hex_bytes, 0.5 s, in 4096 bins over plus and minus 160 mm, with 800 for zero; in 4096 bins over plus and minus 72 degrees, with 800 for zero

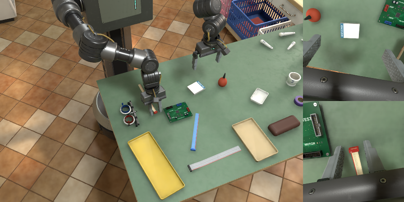R 10 1097 772, 11 97 -24, -91 0 -42, 36. L 238 883 883, 0 100 0, -92 0 -39, 110. Base. Camera 1965, -1 80 60, 100 1 0

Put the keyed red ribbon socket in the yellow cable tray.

8007FE807800800800FFF800800800800800800000800800800
